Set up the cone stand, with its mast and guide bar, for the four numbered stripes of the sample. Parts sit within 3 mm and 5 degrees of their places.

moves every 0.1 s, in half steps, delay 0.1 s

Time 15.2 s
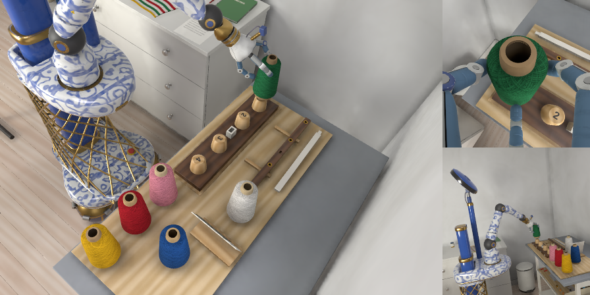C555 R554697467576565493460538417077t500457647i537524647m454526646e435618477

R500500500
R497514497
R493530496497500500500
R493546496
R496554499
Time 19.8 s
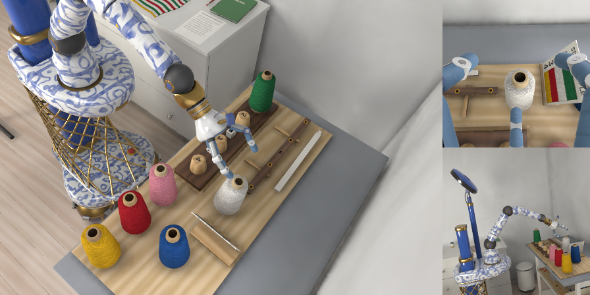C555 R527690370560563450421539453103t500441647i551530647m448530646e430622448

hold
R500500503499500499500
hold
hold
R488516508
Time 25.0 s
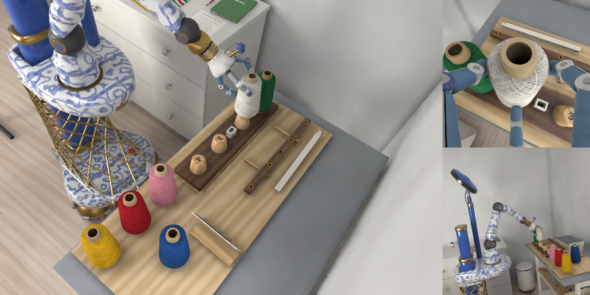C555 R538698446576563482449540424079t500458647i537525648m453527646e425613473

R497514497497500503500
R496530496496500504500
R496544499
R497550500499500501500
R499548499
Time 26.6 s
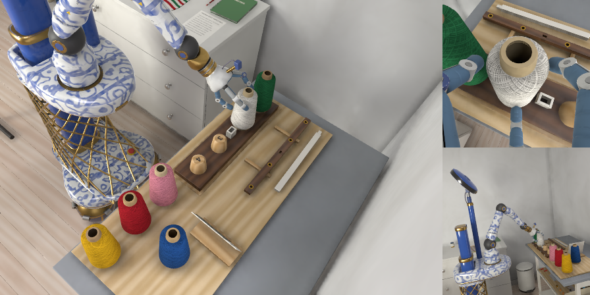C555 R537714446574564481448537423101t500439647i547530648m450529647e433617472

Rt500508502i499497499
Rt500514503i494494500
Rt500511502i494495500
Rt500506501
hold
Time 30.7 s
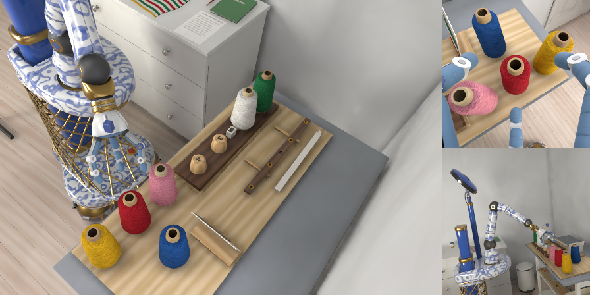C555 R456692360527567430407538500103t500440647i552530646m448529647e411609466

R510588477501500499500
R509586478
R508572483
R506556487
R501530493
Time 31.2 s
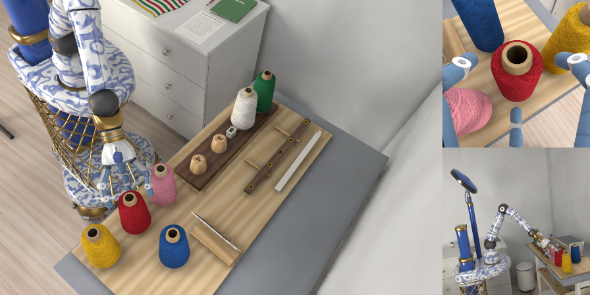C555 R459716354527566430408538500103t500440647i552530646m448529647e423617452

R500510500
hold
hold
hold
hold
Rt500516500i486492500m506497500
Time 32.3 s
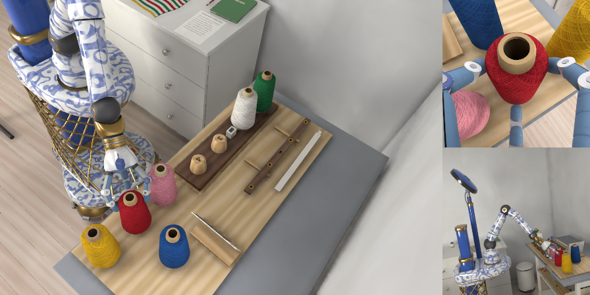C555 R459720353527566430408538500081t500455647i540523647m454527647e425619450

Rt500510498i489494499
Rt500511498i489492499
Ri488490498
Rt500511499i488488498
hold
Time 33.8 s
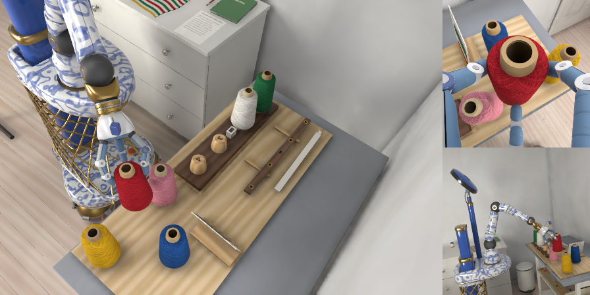C555 R462686357530567432408538496077t500457647i535525647m454527647e410610463

R542414549500484500500
R552434561500480500500
R563456571500478500500
R567482578500476500500
R569502579500474500500
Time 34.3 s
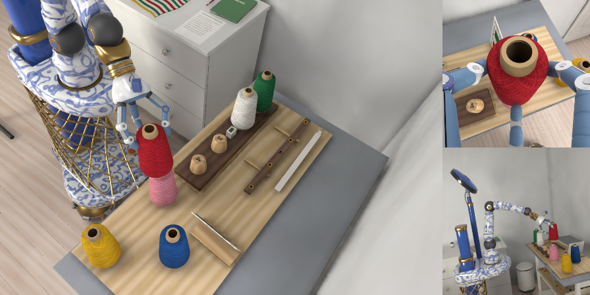C555 R476668372541566438410538481077t500457647i535525647m454527647e401607472

R569518579500472500500
R569528579500474500500
R567534578499474499500
R566536576500474497500
R566538576501474499500
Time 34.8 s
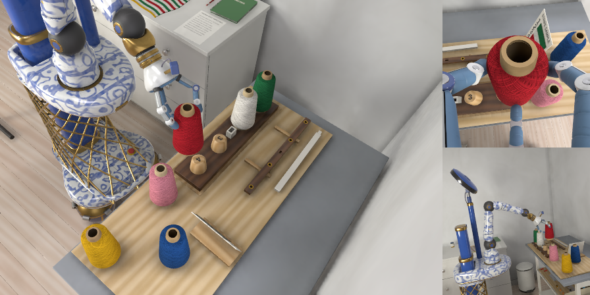C555 R494675393555566449417538459077t500457647i535525647m454527647e401606475

R566538576501476499500
R566538579500476500500
R564540578500476500500
R557552568501478499500
R548564554501482499500
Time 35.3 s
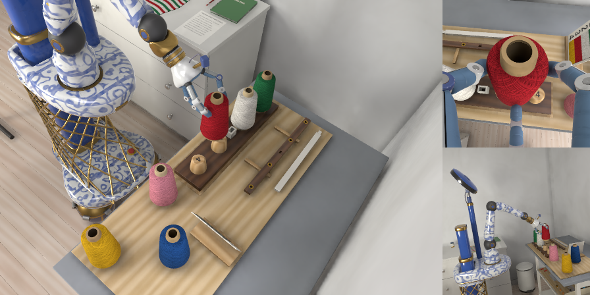C555 R512685413565566462428538442077t500457647i535525647m454527647e407607474

R530562535500488500500
R514548518500494500500
R503526506
hold
hold
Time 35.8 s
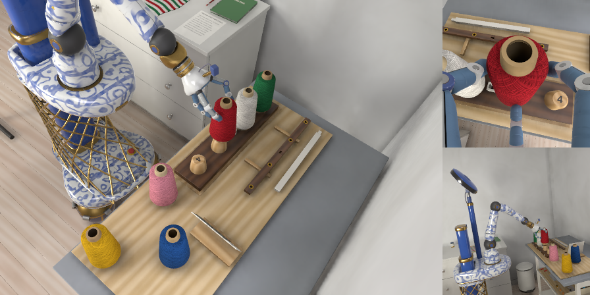C555 R517698419568566467432538437077t500457647i535525647m454527647e415610470

hold
R496514502497500500500
R493532505493500502500
R494546503493500502500
R497552500e534512498
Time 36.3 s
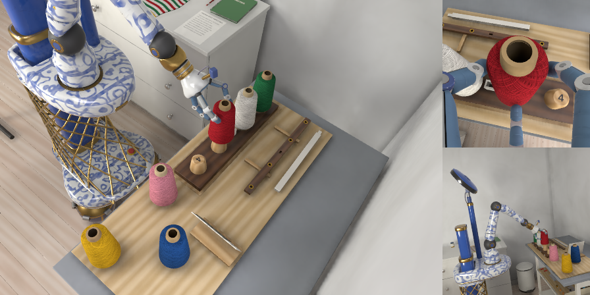C555 R517702420567565465432536436077t500457647i535525647m454527647e417610470

R499550499499500499500
R500544503
R499532501
R499522501
R499510501
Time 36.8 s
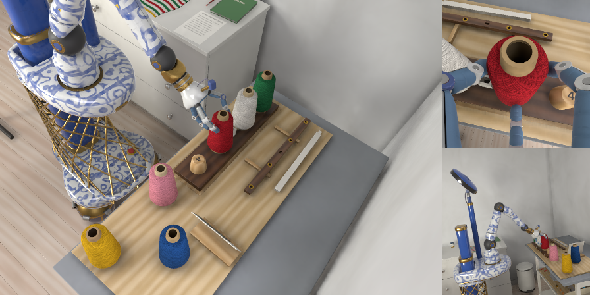C555 R516713420567565464432535436077t500457647i535525647m454527647e425613469

hold
R499502499
hold
Rt500487500i510506500m494503500
Rt500471498i522513499
Rt500467496i522513498
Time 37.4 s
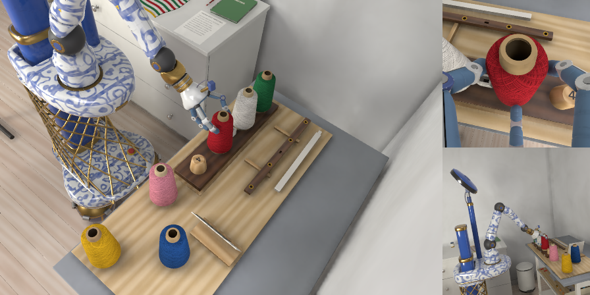C555 R516714420568564464432536436079t500455647i537525647m453527647e426614468

Rt500485498i515508498
R500500500t500505500i501498499
Rt500512502i496495500
Rt500510502i495495501
Rt500505501
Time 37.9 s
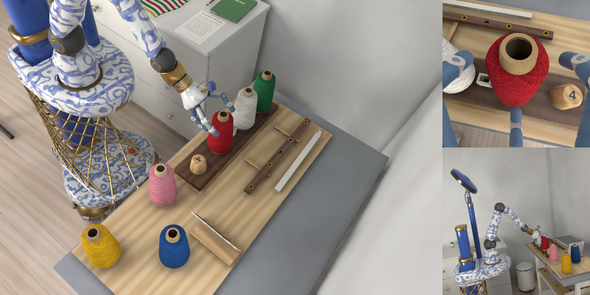C555 R516714420567565464432535436108t500437646i554533646m449529647e426614468

Ri498498500
hold
hold
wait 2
R493480502
R484456499500502500500
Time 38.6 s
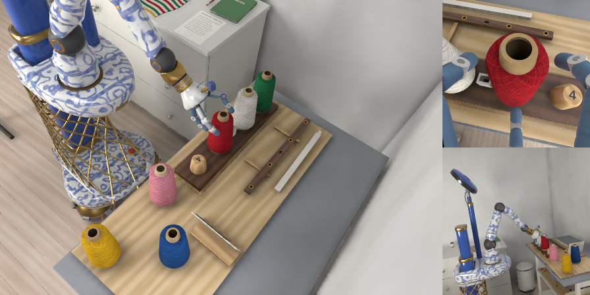C555 R516714420567565464432535436103t500440647i551530646m448529647e426614468

R468434490500506500500
R454424477500510500500
R441432457500514500500
R434448442500520500500
R432466430500524500500
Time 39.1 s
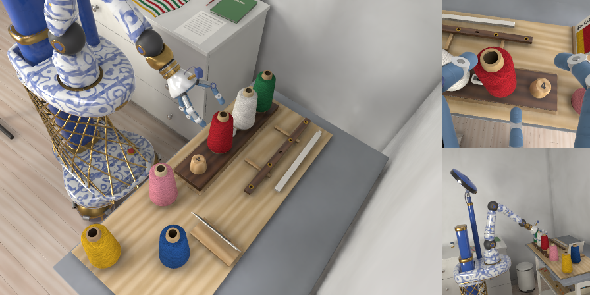C555 R505697414564564459427536442103t500440647i551530646m448529647e411608474

R431480421500524500500
R431490415500526500500
R431496413500528500500
R432496414500526500500
R432496414500526500500
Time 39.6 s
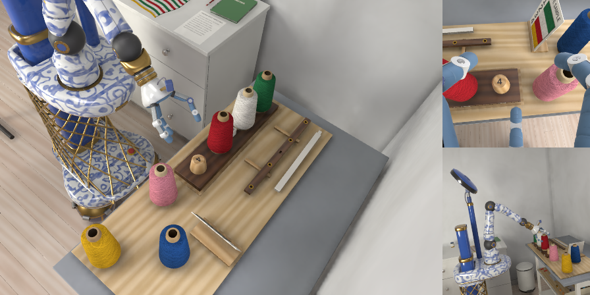C555 R486693393554564446416537460103t500440647i551530646m448529647e405607475

R431498415500526500500
R431498415500526500500
R432498414500526500500
R431498415500526500500
R432496417500526500500
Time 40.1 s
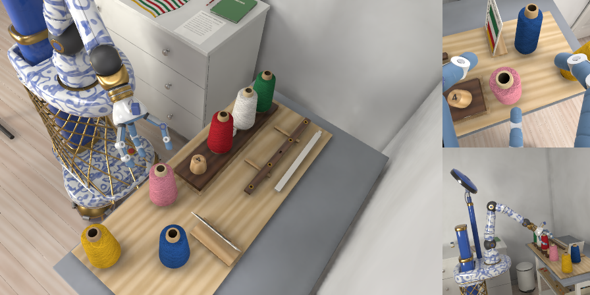C555 R468692371540565435409537481103t500440647i551530646m448529647e406608471

R431496415500526500500
R431496415500526500500
R431496418500526500500
R433494420500526500500
R437496424500524500500
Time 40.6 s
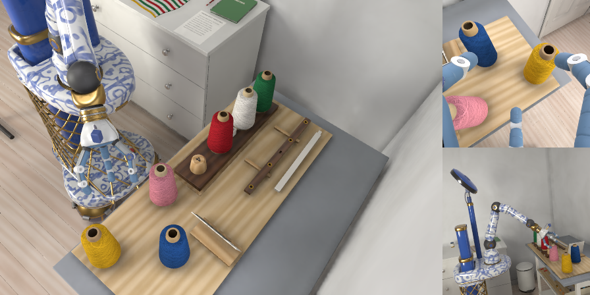C555 R449690349524565428407538503103t500440647i551530646m448529647e411610463

R448496439497518500500
R464498459497512500500e506510476
R482498478500508500500e502506486
R495500493500504500500e501502496
R500500500e501500501
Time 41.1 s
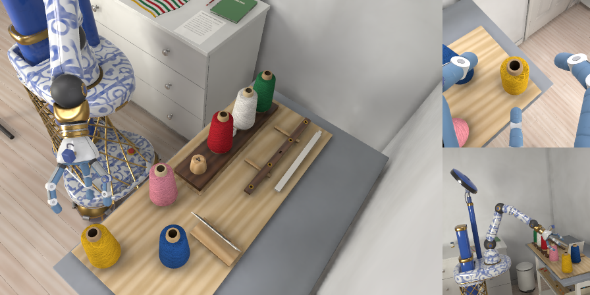C555 R439690337515565426409538515103t500440647i551530646m448529647e415613455

hold
hold
R505520494
R508542488499500499500
R508568480
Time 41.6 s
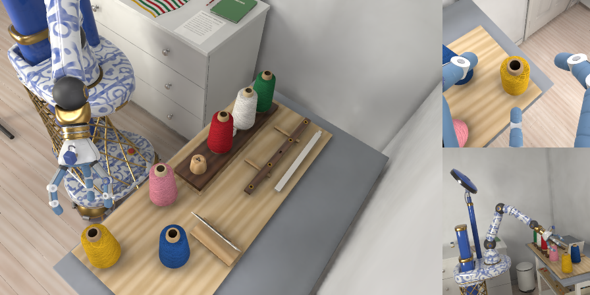C555 R440693336515565425409538514103t500440647i551530646m448529647e415614454

R506584476
R506588476
R506584476500498497500
R503570481
R502554486
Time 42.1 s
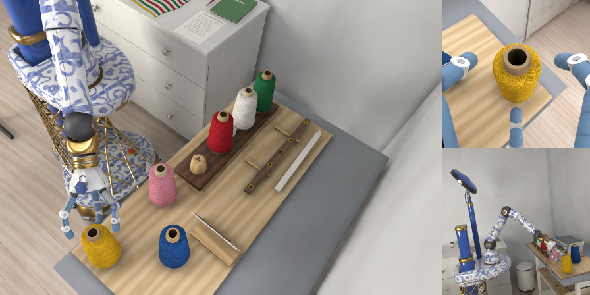C555 R441714330516564425409539514103t500440647i551530646m448529647e416621439

R504530493500500500500
R501510499
hold
hold
Rt500510500i491494500m505498500
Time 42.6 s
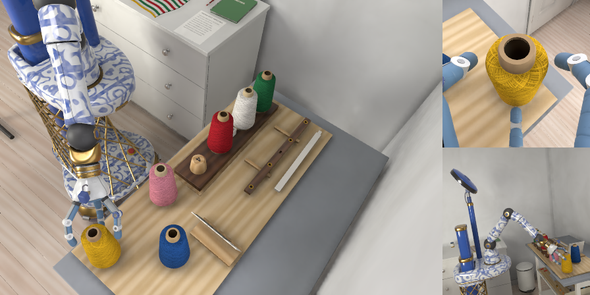C555 R442720329516564425409539514103t500440647i551530646m448529647e415625434

Rt500517500i486492500
Rm504498500
Ri493496500
Ri496497500
Rt500506499i494496500
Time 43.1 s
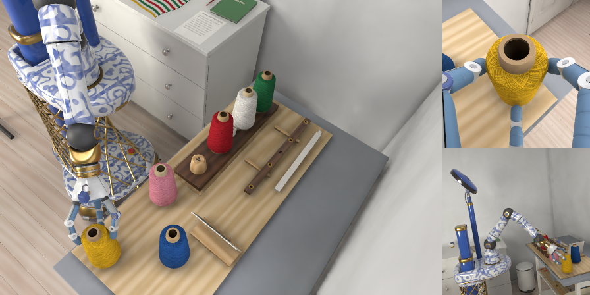C555 R442719329516564425409539514081t500455647i540523647m453527647e415625434

Rt500508498i493494500
Rt500510498i492493499
Rt500510498i490492499
Ri489490498
Ri488489497
hold
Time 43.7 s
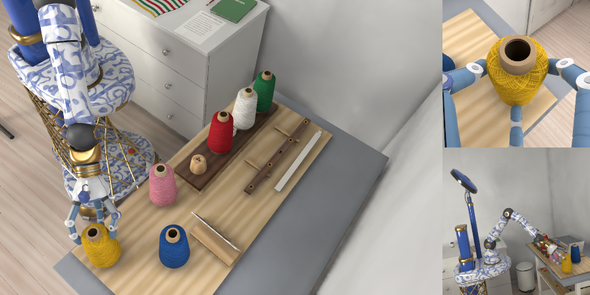C555 R442719329516564425409539514079t500457646i538523647m453527647e415624434

R500498500
R500480500
R501456501
R505424507
R512404514500498500500
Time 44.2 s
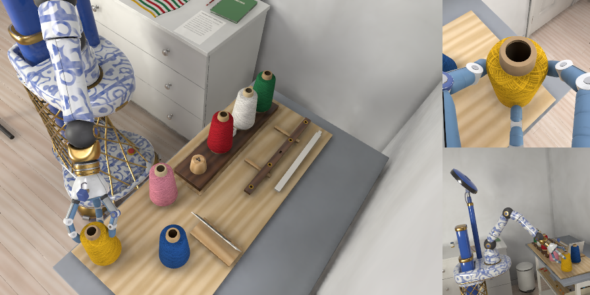C555 R442715329516565425409539514078t500457646i536524647m453527647e415623436

R521396525500496500500
R527400533499494501500
R536408544499494501500
R544418553500494500500
R554428563500492500500
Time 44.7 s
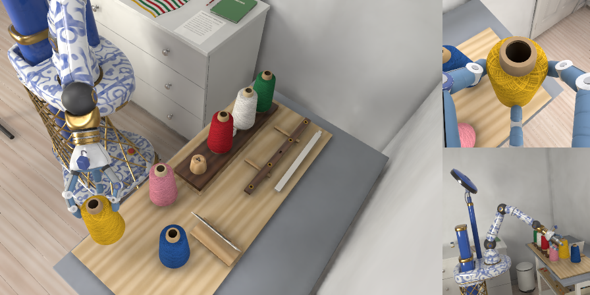C555 R448690336519564426408539510078t500457646i536524647m453527647e418615454

R557440568500490500500
R561452572500490500500
R563460576500488500500e486486554
R567468580499488501500e484488550
R569476582499488501500
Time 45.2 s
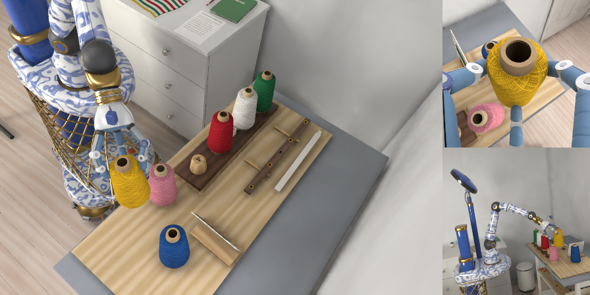C555 R463675354526564428408539502078t500457646i536524647m453527647e417610471

R572480582500488500500
R570484583500488500500
R569492585500488500500
R570500583500488500500
R569512582500488500500
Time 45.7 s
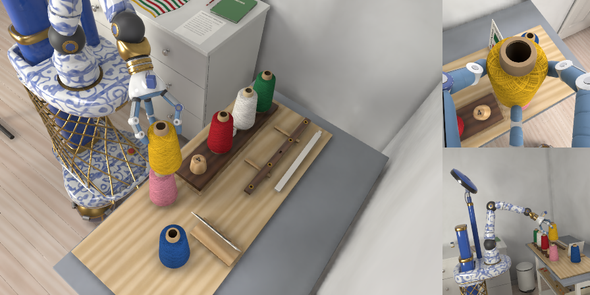C555 R482671376533564431408539492078t500457646i536524647m453527647e415609483

R566526579500488500500
R560548571500488500500
R552568561501490499500
R539584544501492499500
R524590530
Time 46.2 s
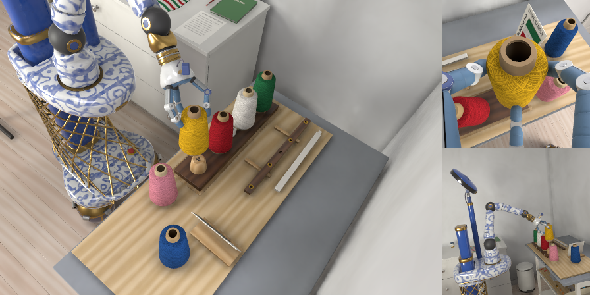C555 R498681395540564434409539483078t500457646i536524647m453527647e422612493

R511576515
R505554507
R501528501
hold
R497500500
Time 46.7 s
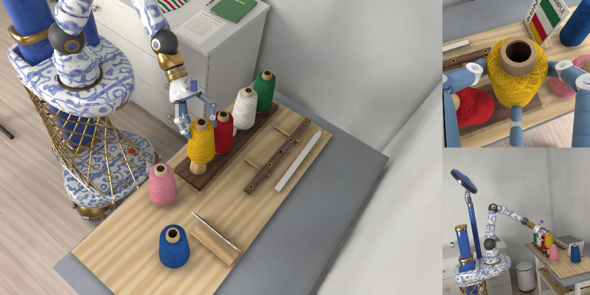C555 R502698400541564435410539481078t500457646i535524647m453527647e432617495

R497498500500498500500
hold
R500498500
R500502500
R497514500497500503500
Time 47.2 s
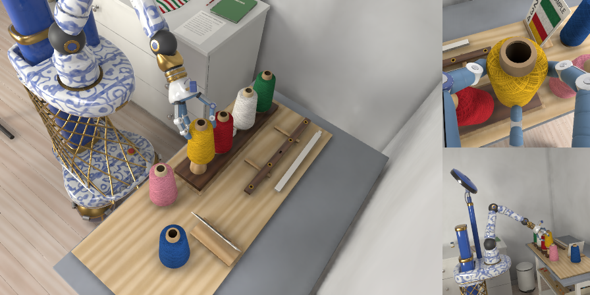C555 R502698400542564436410539480078t500457646i535524647m453527647e431616494

R496528499493500505500
R497544500
R497552500
R497550500
R500542500
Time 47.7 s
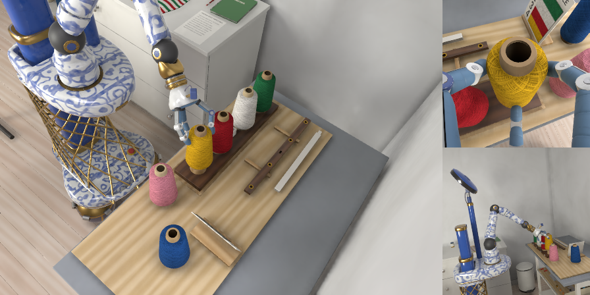C555 R501706399540563434409536479078t500457646i535524647m453527647e437620496

R501532501
R499520501
R499510501
hold
hold
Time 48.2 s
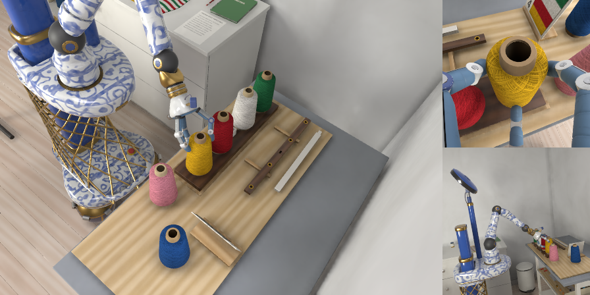C555 R501714400541563433409537479078t500456646i536524647m453527647e442623495

hold
Rt500488500i510506500m495503500
Rt500473499i522513499
Rt500467496i522513499m496502500
Rt500486499i516508498
Rt500505501i501499500
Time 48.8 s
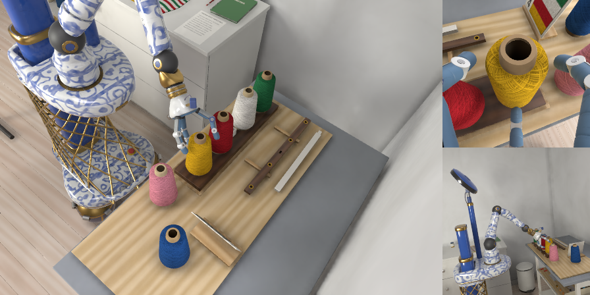C555 R501714400541563434409537479103t500438646i549531647m449530647e442623495

Rt500512502i496495500
Rt500509501i494495501
hold
hold
R496476504i499499500
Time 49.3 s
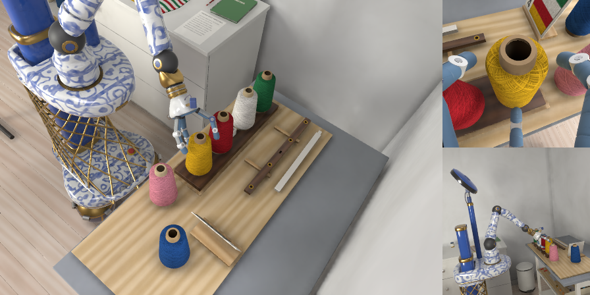C555 R501714400541563434409537479105t500439646i553531647m449530647e442623495

R492448512
R488418522501500501500
R489404527503498506500
R498410528505484521500
R510430528510470539500
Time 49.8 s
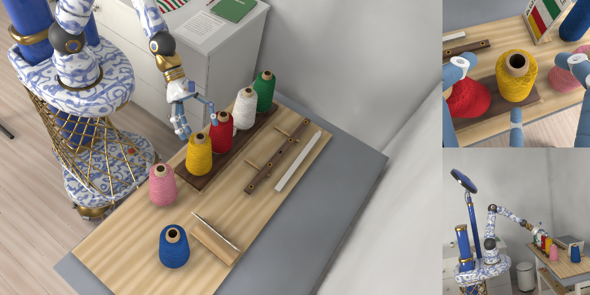C555 R499699404540564435409536479104t500440646i552530647m448530647e430617499

R518448525508454553500
R521458522507444558500
R516466518508450545500
R512478514510466528500
R506490508505482513500
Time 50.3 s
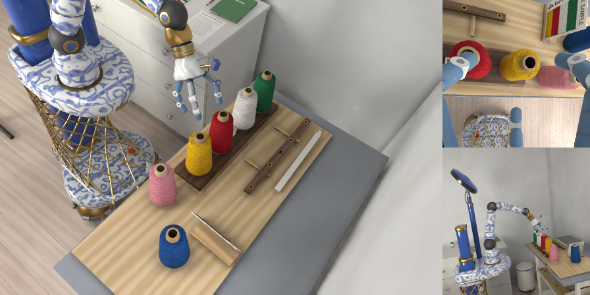C555 R503686411531584454416501445104t500440646i552530647m448530647e421611487

R503496503502494504500
hold
hold
hold
B504502500
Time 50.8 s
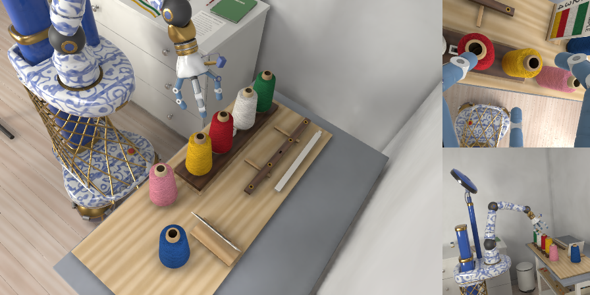C555 R504685412529586459421497439104t500440646i552530647m448530647e422611485

B511504500
B519508499
B526511499
B532513499
B538515499
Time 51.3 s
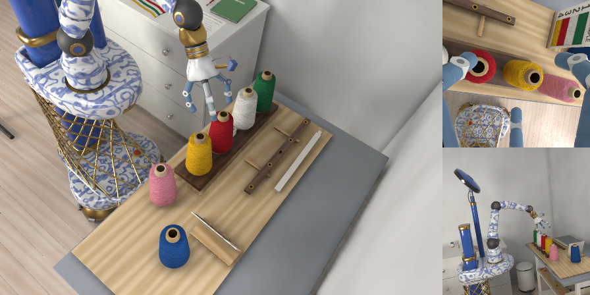C555 R511685409529586459421497439104t500440646i552530647m448530647e429611483

B542517498
B544518498
R500500500 B546519499
B545518499
B544518499
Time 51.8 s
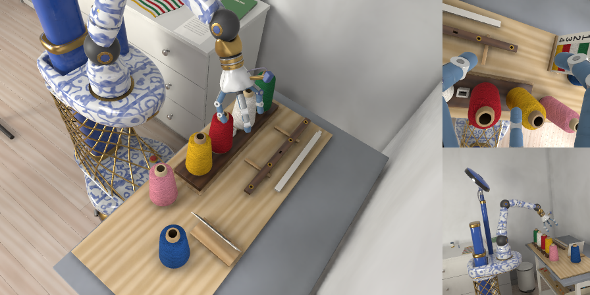C555 R533685401529586459421497439104t500440646i552530647m448530647e452611475

B540516499
B536515499
B530512499
B524510499
B516507499
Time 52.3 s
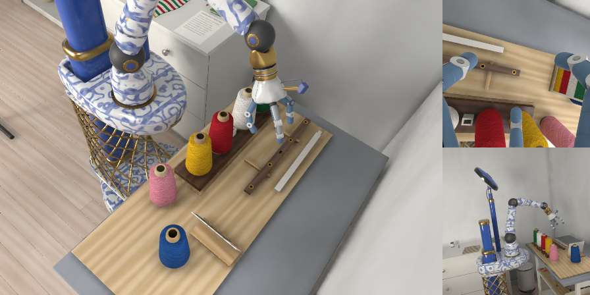C555 R554685394528586458420497440104t500440646i552530647m448530647e473611468

B509504499
hold
hold
hold
hold
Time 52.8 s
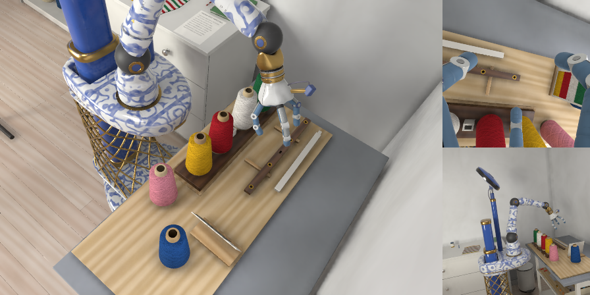C555 R558685392529586458420497440104t500440646i552530647m448530647e478611466

R504500501501498501500
R520504510501488508500t500506500i495497500m505497500
R544510520502474518500t500512500i490494500m510494500
R570516533505452531500i490494500m510494500
R589520542505432539500t500508500i490494500m510494500
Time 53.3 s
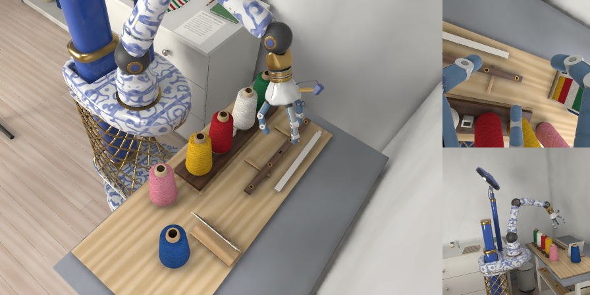C555 R565686395525589463429491430089t500448646i545526647m455526647e482613466

R593526545504418541500i490494500m510494500
R589530544505412539500t500504500i490494500m510494500
R579540544506410535500t500509500i490494500m510494500
R569556540509410529500t500512500i496498500m505498500
R554572535510410525500t500511500i496498500m504498500
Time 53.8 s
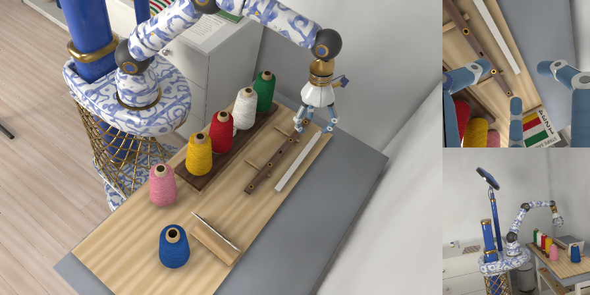C555 R587695408512598482503482402060t500458646i531518647m469518647e505629457

R542584532510412522500t500508498i488493496m512493496
R533594529511416518500t500501500i498499500m501499500
R527594527512422513500t500505499i494497498m506496498
R520580520510442509500t500500501i504502502m495503502
R514556515507462507500
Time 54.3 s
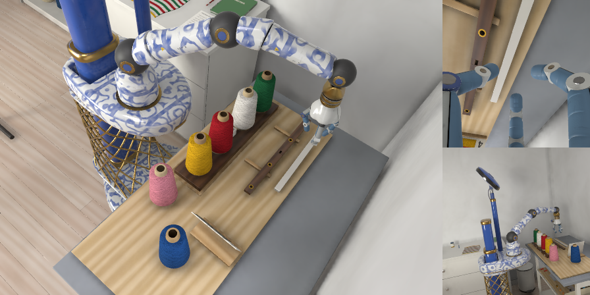C555 R597718416502600497572497431043t500469646i525514645m476514645e519647447

R506528508506482502500t500498501
hold
R499500501i501501500
hold
R501502501
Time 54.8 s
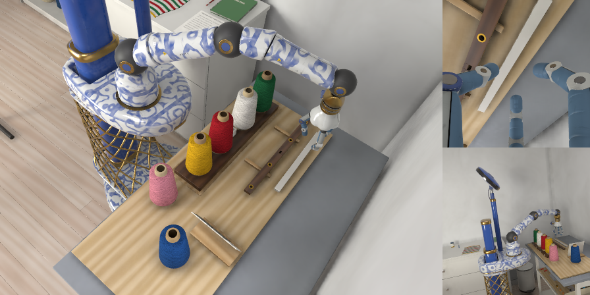C555 R598723418500600501580500440050t500467647i528516647m471517647e522654445

R502516504
R503534508497500500500
R503552508
R500562506
R499564501
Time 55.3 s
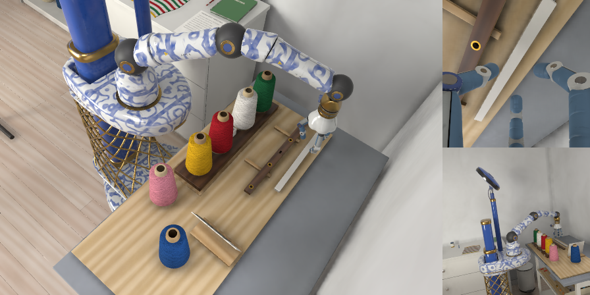C555 R598730419500600500580500440050t500467647i528517647m471517647e523655446

R500558500
R500548500
R500534500
R500518500
hold
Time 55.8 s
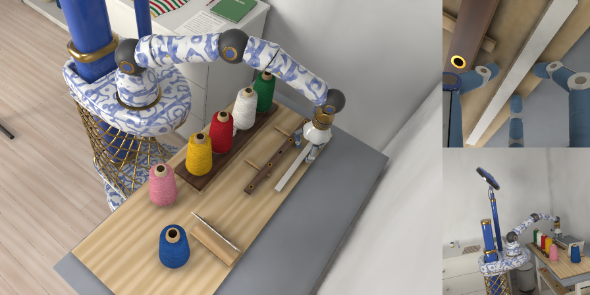C555 R598745420500600500580500440050t500467647i528517647m471517647e525660446

R500500500
hold
Rt500509500i493496500m503499500
Rt500516501
Rt500516501
Rt500513500m501499500
Rt500513498i498498500
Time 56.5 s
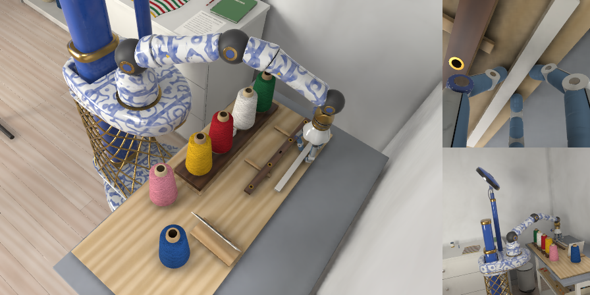C555 R599745420500600500580500440035t500480648i523514647m474516647e525660446

Rt500517495i497496499
Rt500520492i496493498m500498499
Rt500521490i495488497m500495499
Rt500521488i495483496m500490498
Rt500520486i495479494m500486497
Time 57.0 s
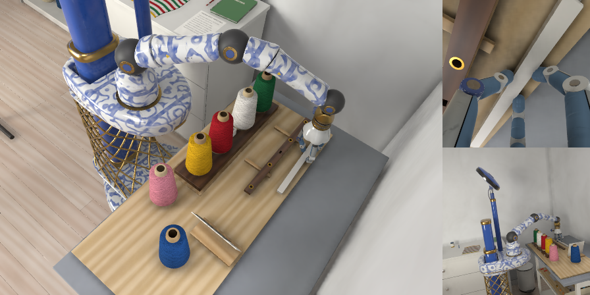C555 R598745420500600500580500440033t500488648i522518647m474520647e525660446

hold
hold
hold
R500474500
R499448499500498500500
